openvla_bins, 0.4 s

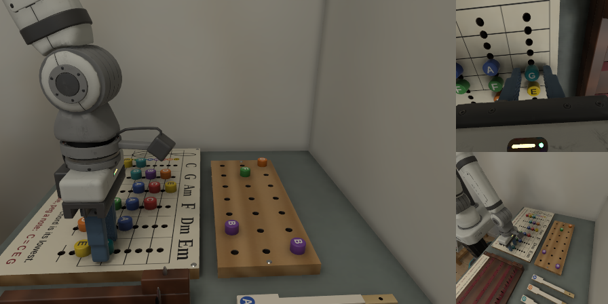R -170 124 461, -3 93 37, 7 37 -93, 34. Camera 305, 2 -93 -37

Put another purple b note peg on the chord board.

160 108 130 128 128 128 78
